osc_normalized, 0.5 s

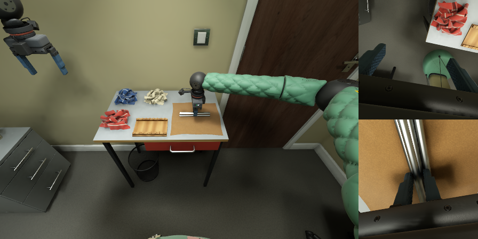R 765 -91 825, 0 0 -100, 100 1 0, 20. L 667 504 1138, 0 0 -100, 0 -100 0, 110. Base. Head 0 46. Camera 143 3 1419, 69 0 -72, 0 -100 0

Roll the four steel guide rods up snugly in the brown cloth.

[0.007, -0.022, 0.121, 0.001, 0.004, -0.001, 0.54, 0.000, 0.000, 0.000, 0.000, 0.000, 0.000, -1.00, 0.000, 0.000, 0.000, 0.000, 0.000]
